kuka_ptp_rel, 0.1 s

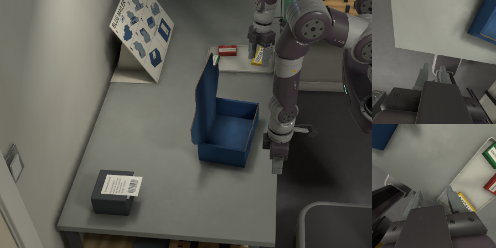R joints 25 36 38 88 29 20 -98, 417 -315 105, 8 14 -99, 72 -70 -4, 62. L joints 13 35 16 127 14 1 -26, 339 250 144, 2 0 -100, -1 -100 0, 28. Torso joints 810. Base. Camera 372 1323 1321, 15 -71 -68, -99 -14 -7

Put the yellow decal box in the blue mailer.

R: PTP_REL {A1 3.25, A2 1.14, A3 -0.16, A4 -2.20, A5 -2.06, A6 2.54, A7 -6.28}
R: GRIP(65.7)
L: PTP_REL {A1 0.02, A2 0.12, A3 -0.21, A4 0.12, A5 0.13, A6 -0.02, A7 -0.15}
